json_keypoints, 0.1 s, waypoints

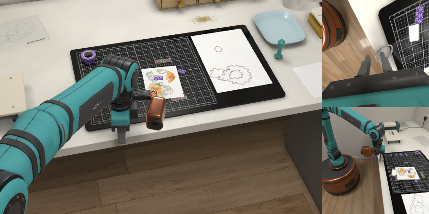R 628 -389 18, -1 0 -100, 98 -20 -1, 29. Camera -334 -246 1131, 67 -18 -72, -24 -97 1
{"arm": {"points": [629.5, -389.3, 138.0, 604.6, -384.1, 18.3, 652.3, -393.8, 17.8]}}

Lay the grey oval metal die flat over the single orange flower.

{"arm": {"points": [630.7, -382.1, 150.5, 596.1, -387.7, 30.7, 664.7, -389.8, 30.6]}}
